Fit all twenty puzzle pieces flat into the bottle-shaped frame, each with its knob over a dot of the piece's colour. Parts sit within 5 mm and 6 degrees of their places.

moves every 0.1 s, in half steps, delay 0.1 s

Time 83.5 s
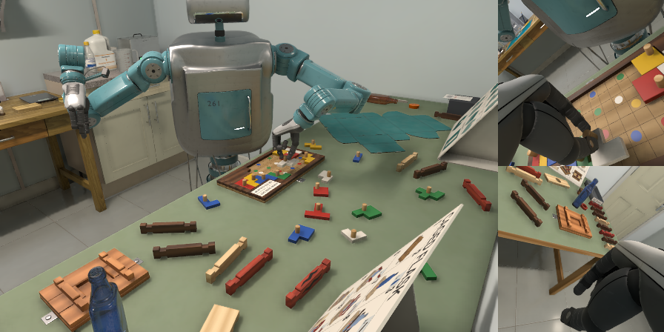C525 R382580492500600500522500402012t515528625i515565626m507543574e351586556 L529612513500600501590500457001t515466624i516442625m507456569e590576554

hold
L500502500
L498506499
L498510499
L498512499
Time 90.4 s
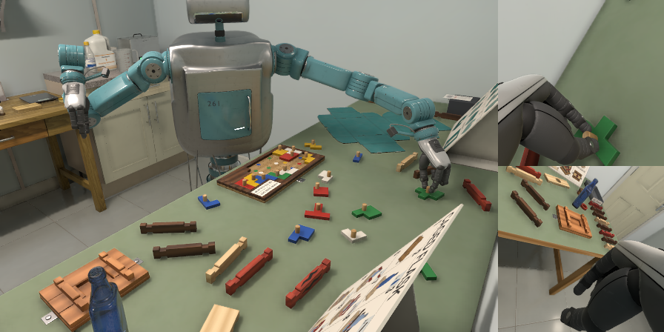C525 R382580492500600500522500402012t515528625i515565626m507543574e351586556 L629622476500600500463500593002t515467624i516444626m506456573e601570568

L500496500m500500497
L500470500
L497446501500502500500
L472444510500510500500
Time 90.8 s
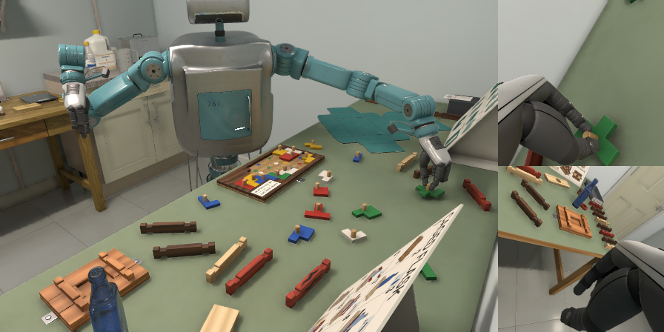C525 R382580492500600500521500402012t515528625i515565626m507543574e351586556 L629618476500600500463500593002t515467624i516444626m506456569e601569568

L439458519500518500500
L413472530502526501500e520484547
L398480533502530501500e518482551
L391490536500532500500
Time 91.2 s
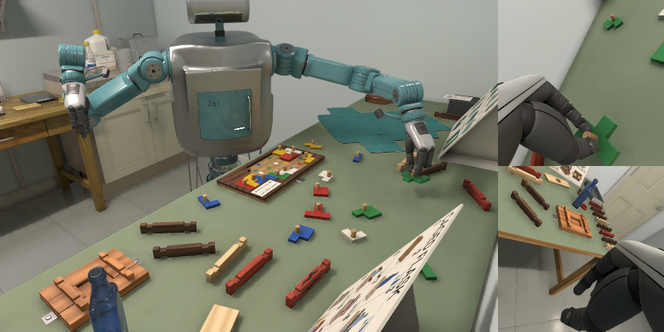C525 R382580492500600500522500402012t515528625i515565626m507543574e351586556 L616610480500600500477500597002t515467624i516444626m506456569e604566575

L388498537500534500500
L388500537501534503500
L388500537501534503500
L389500535502534501500
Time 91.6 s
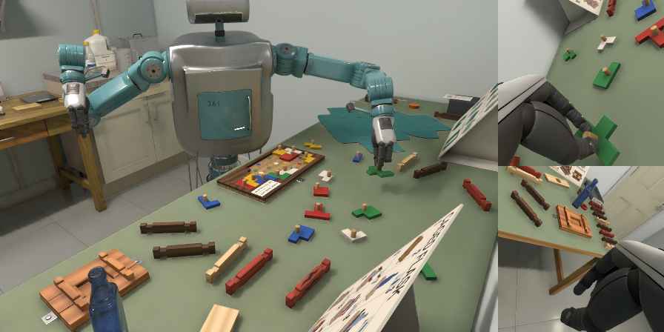C525 R382580492500600500522500402012t515528625i515565626m507543574e351586556 L592609488501600499501501600002t515467624i516444626m506456569e607564583

L389502535502534501500
L389502535501534503500
L391502536501534503500
L391500536502534501500
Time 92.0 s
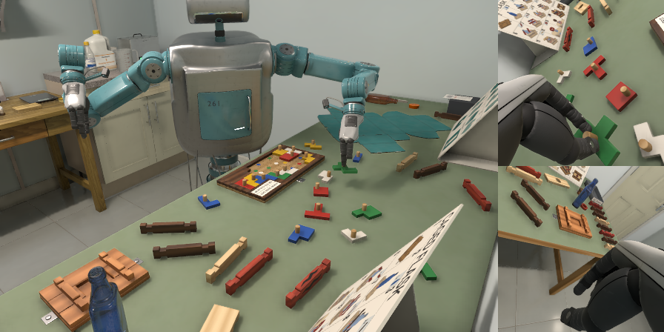C525 R382580492500600500521500402012t515528625i515565626m507543574e351586556 L569609496500600500525500597002t515467624i516444626m506456569e607564584

L391500536500534500500
L391500536500534500500e491512470
L391500536502534501500
L389500535501534503500
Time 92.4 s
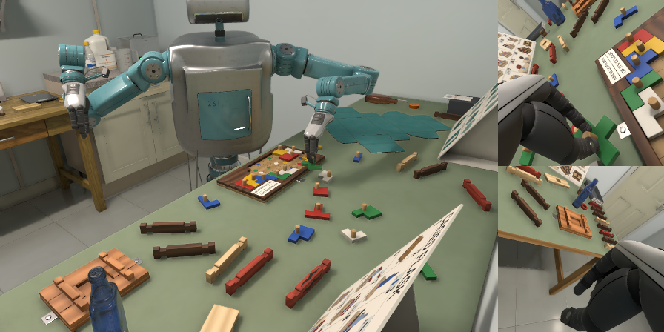C525 R382580492500600500521500402012t515528625i515565626m507543574e351586556 L546609504501600500549500587002t515467624i516444626m506456569e605567580

L389500535501532503500
L391500536500532500500
L394500535500532500500
L403504531502530501500
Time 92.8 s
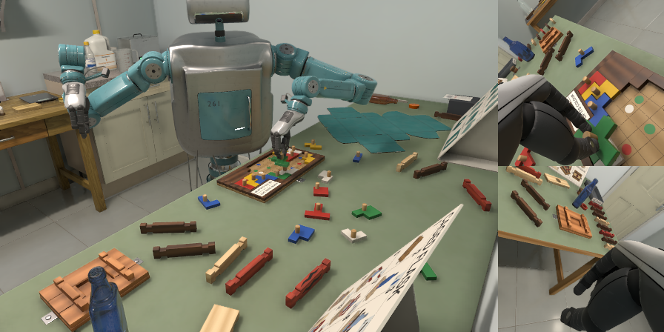C525 R382580492500600500521500402012t515528625i515565626m507543574e351586556 L522609511501600500568500573002t515467624i516444626m506456569e600573569

L418506525502526501500
L438508521500520500500
L460510514499512502500
L481518505499506502500
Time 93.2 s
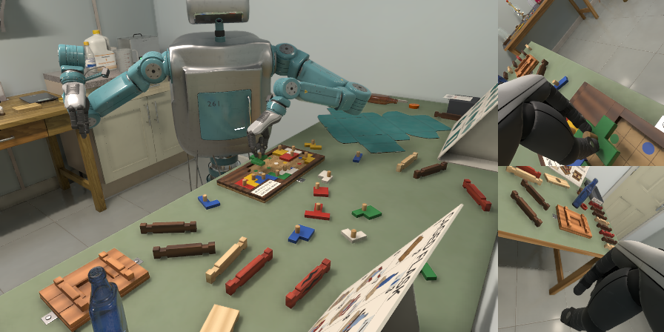C525 R382580492500600500521500402012t515528625i515565626m507543574e351586556 L507610516500600500580500561002t515467624i516444626m506456569e592578557

L495526502i500503499m500500499
L500530500
L502526501
L501516498
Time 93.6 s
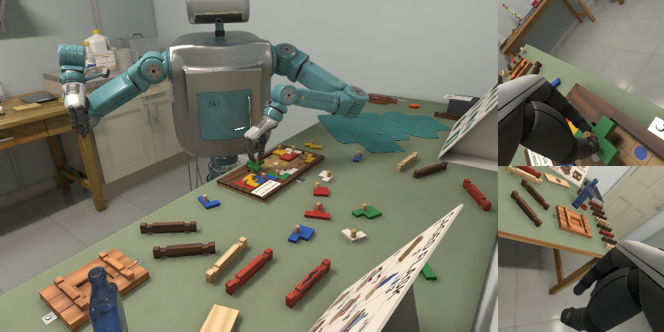C525 R382580492500600500522500402012t515528625i515565626m507543574e351586556 L505616517500600500581500559002t515467624i516444626m506456569e590582558

L500506500
hold
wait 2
L500504500501502498500
L498508499499504497500
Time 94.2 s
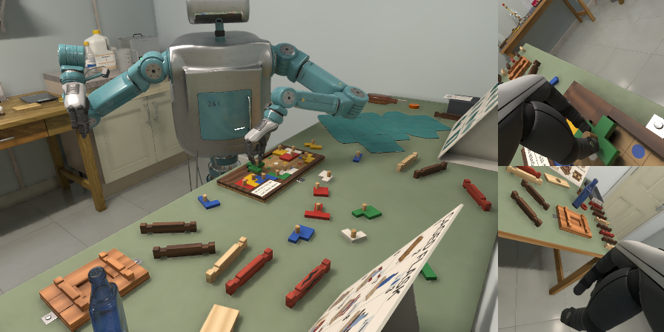C525 R382580492500600500521500402012t515528625i515565626m507543574e351586556 L505617517500600500581500559002t515467624i516444626m506456568e590582559

L496510498
L496510500
L496508500
L496506500
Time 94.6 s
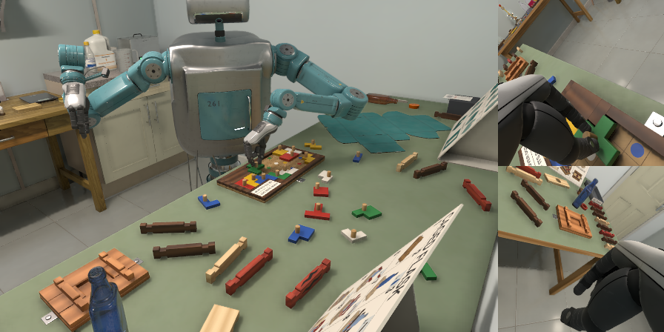C525 R382580492500600500521500402012t515528625i515565626m507543574e351586556 L505619517501600499582500558002t515467624i516444626m506456568e590583558

hold
hold
hold
Lt500497499i500502499
Lt500499500i500501500
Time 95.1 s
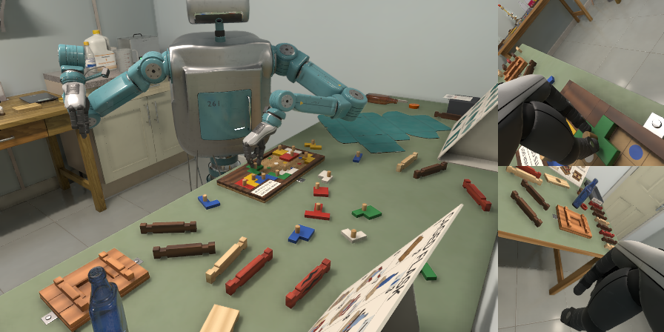C525 R382580492500600500521500402012t515528625i515565626m507543574e351586556 L504620517501600499582500558002t515467624i516444626m506456568e589584558

Lt500501500i500499500
Lt500502500i500499500
Lt500503500i500498500
Lt500503500i499497500
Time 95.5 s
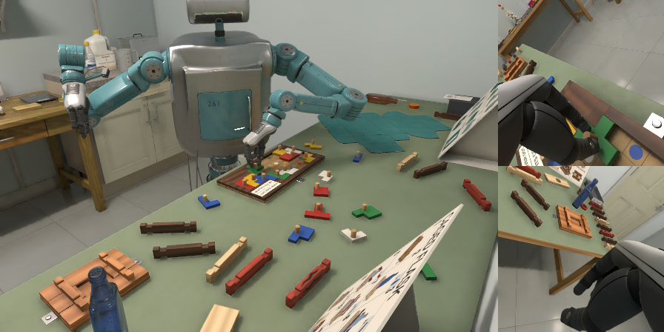C525 R382580492500600500521500402012t515528625i515565626m507543574e351586556 L504620517501600499582500558004t515469625i516443626m506456568e589584558

Lt500506500i499491500m500500502
Lt500503500
Lt500501500m500500502
Li500498500m500500502
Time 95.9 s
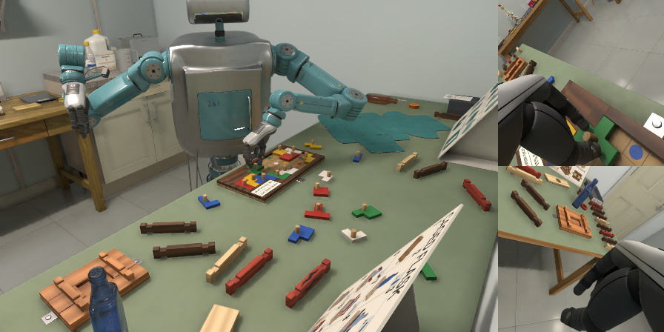C525 R382580492500600500521500402012t515528625i515565626m507543574e351586556 L504620517501600499582500558013t515473625i515435626m506456570e589584558

Lm500500502
Lm500500502
L500492500m500500502
L500470500e504480489
L513458498500496500500m500500502
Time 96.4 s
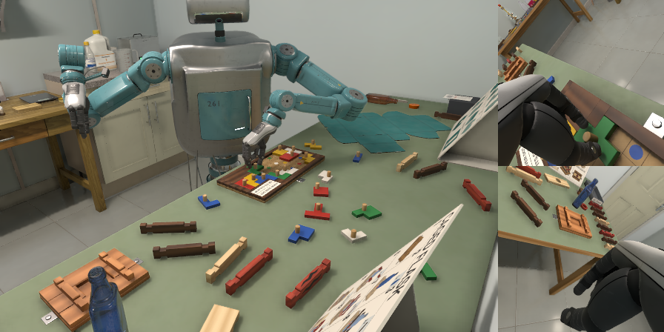C525 R382580492500600500521500402012t515528625i515565626m507543574e351586556 L504619517501600499582500558013t515473625i515434626m506456573e589584558

L543466492500486500500
L572480485500474500500
L594490479500466500500
L604496477502462501500
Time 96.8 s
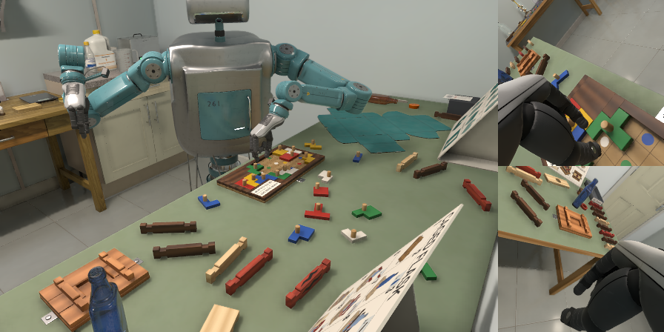C525 R382580492500600500522500402012t515528625i515565626m507543574e351586556 L512612515501600499575500566013t515473625i515434626m506456574e595578562

L609498476502460501500
L609500476500460500500
L609502476500460500500
L607504477500462500500
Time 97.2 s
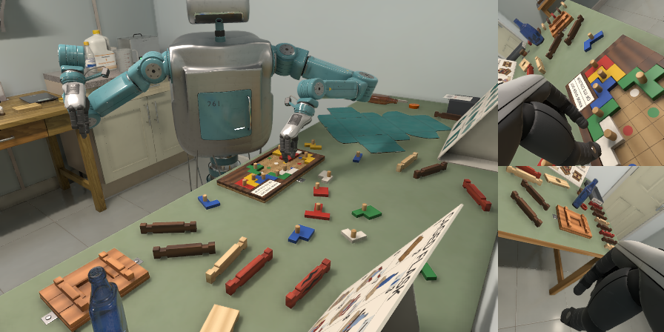C525 R382580492500600500522500402012t515528625i515565626m507543574e351586556 L535612510500600500554500584013t515473625i515434626m506456575e603571577

L604510477500462500500
L596514480498466499500
L575518484498474499500
L549516490500482500500
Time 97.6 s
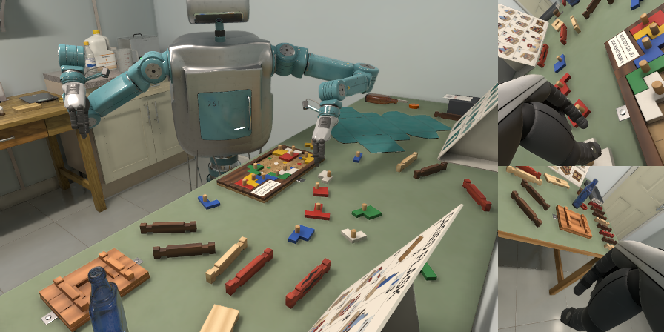C525 R382580492500600500522500402012t515528625i515565626m507543574e351586556 L557614505500600500529500596013t515473625i515434626m506456575e607566587

L523510495501490498500
hold
hold
hold
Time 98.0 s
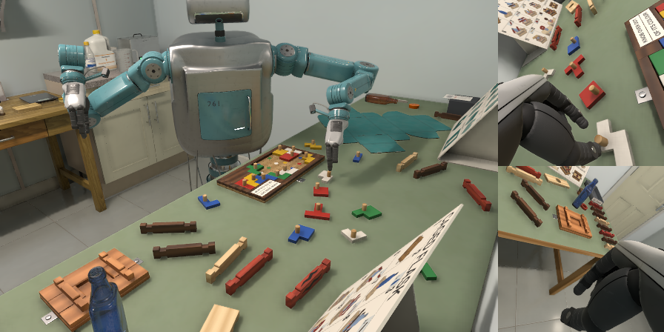C525 R382580492500600500521500402012t515528625i515565626m507543574e351586556 L564616504500600500520500598013t515473625i515434626m506456575e607565589

hold
L498516499t500497500i500504500
L498528499t500494500i500507500
L500532500i500507500
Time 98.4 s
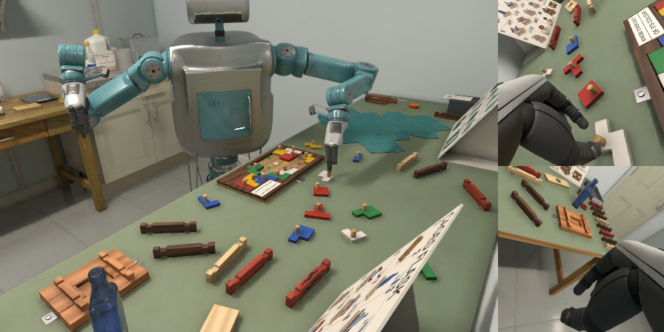C525 R382580492500600500521500402012t515528625i515565626m507543574e351586556 L563618504500600500521500598010t515471625i515436626m506456575e607566589

L499524502t500495500i501508500
L499514502t500495500i501508500
L500506500t500495500i501508499
Lt501496499i501506498m500500499
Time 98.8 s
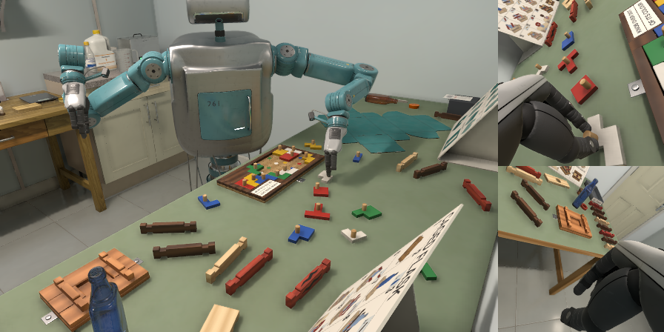C525 R382580492500600500521500402012t515528625i515565626m507543574e351586556 L563622504500600500521500598002t515466625i516443627m506456575e607567589

Lt501496498m500500497
hold
Li501505498m500500497
L500496500t500496499m500500497
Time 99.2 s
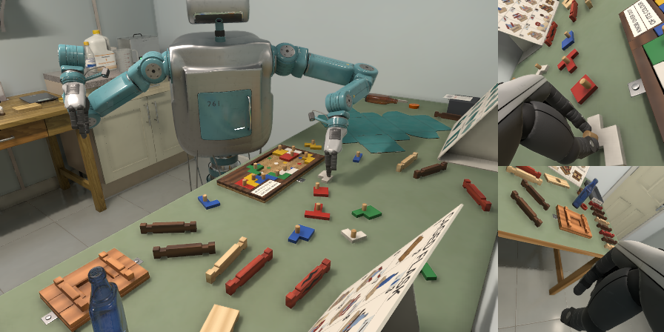C525 R382580492500600500522500402012t515528625i515565626m507543574e351586556 L563622504500600500521500598002t515466624i516443626m506456572e607567589

L500472500
L497446501499504502500e504474500
L486444504500524500500
L472458505500548500500
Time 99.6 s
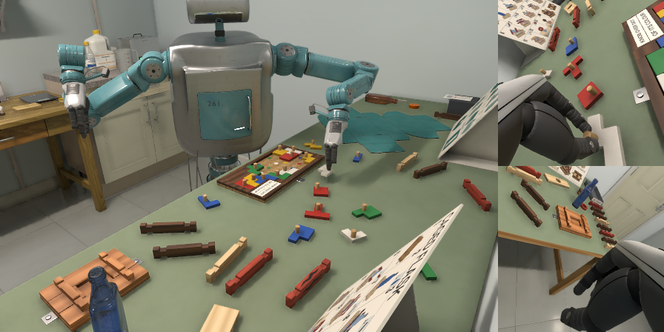C525 R382580492500600500521500402012t515528625i515565626m507543574e351586556 L562614504500600500527500596002t515467625i516444626m506456569e607564589

L460472506500568500500
L455480507500578500500
L451488510500584500500
L450496509500586500500
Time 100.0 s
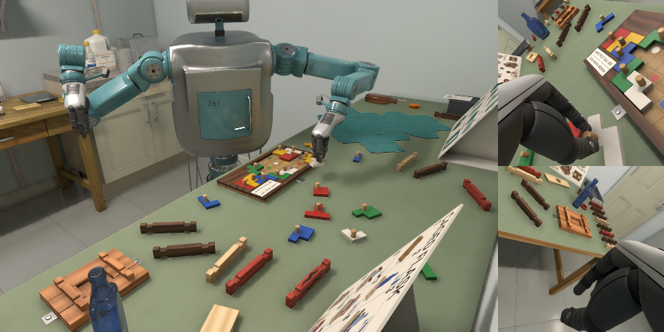C525 R382580492500600500521500402012t515528625i515565626m507543574e351586556 L554609505501600500567500574002t515467625i516444626m506456569e607564585

L450500509500586500500
L450500509500586500500
L450500509500586500500
L450500509500586500500
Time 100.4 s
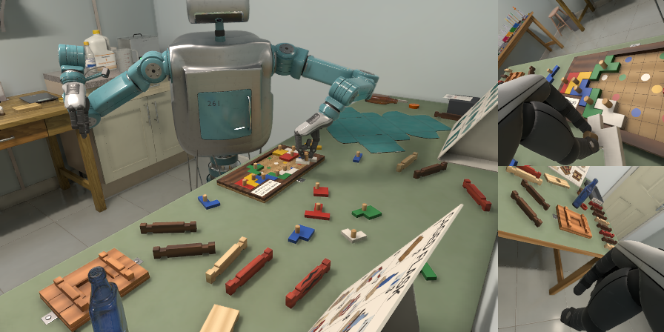C525 R382580492500600500521500402012t515528625i515565626m507543574e351586556 L543609507500600500598500520002t515467625i516444626m506456569e602569573

L450500509500586500500e454510418
L450500509500586500500e450504417
L450500509500586500500
L450500509501586498500
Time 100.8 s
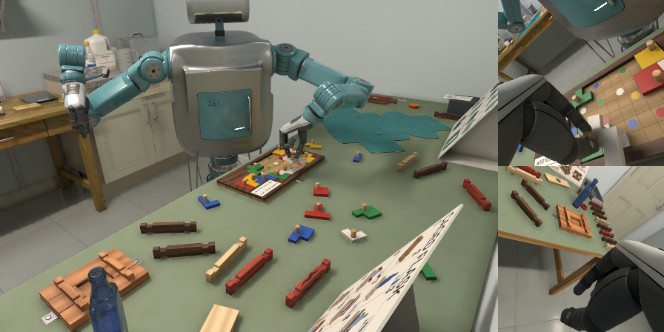C525 R382580492500600500521500402012t515528625i515565626m507543574e351586556 L533609509500600500591500458002t515467625i516444626m506456569e593572556

L450500509500586500500e435492428
L449500510500584500500e439466432
L451500510498584499500e441442433
L451500510498584499500e436432437
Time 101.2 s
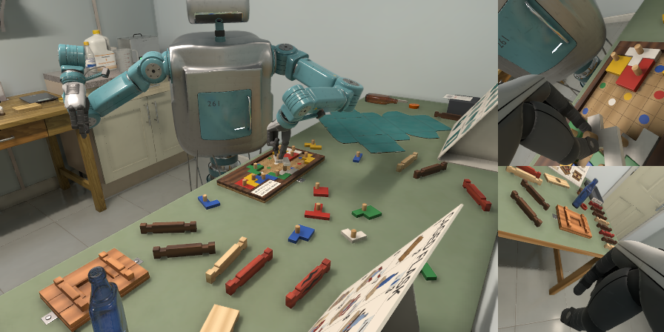C525 R382580492500600500521500402012t515528625i515565626m507543574e351586556 L522609511500600500548500412002t515467625i516444626m506456569e580570540

L451504510500584500500e431430443
L454506509500578500500t501495499i500504499m500500499e426432452
L462512507500564500500e435444464
L472514505500546500500e451458477
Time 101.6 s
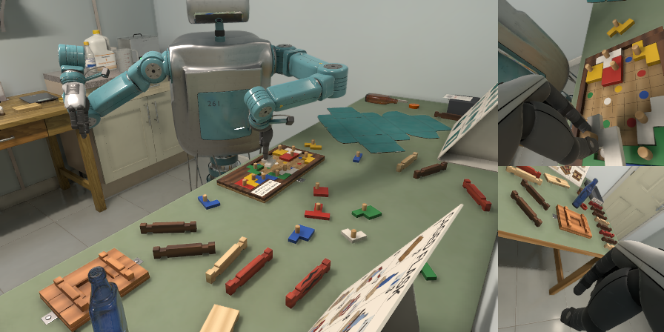C525 R382580492500600500521500402012t515528625i515565626m507543574e351586556 L512610513500600500491500400002t515467625i516443626m506456569e565556528

L487510502500524500500e472478489
Le492490498
L500500500
hold
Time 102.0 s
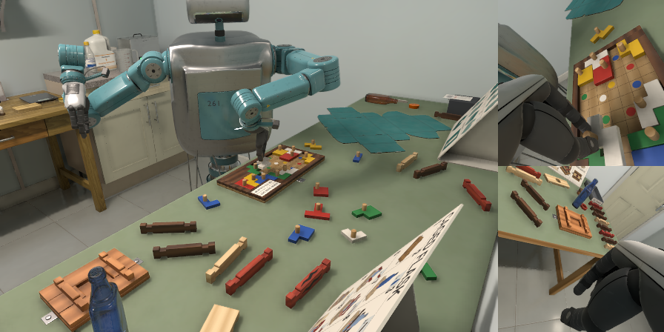C525 R382580492500600500522500402012t515528625i515565626m507543574e351586556 L509612514500600500475500403002t515466625i516443626m506456569e558550525

L498502499
L499514502497498501500
L498526504
L499526502498498499500
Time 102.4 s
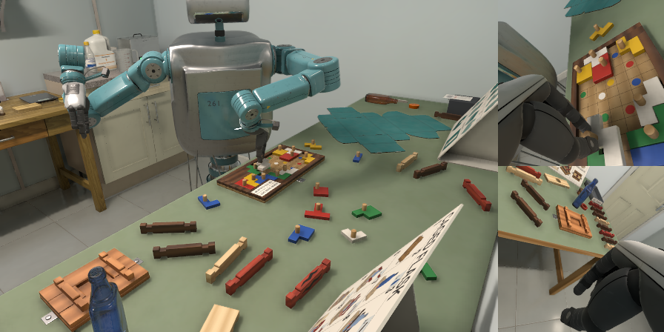C525 R382580492500600500521500402012t515528625i515565626m507543574e351586556 L509614514500600499476499403002t515466625i516443626m506456569e558550525

L500520500
L500510500
hold
hold
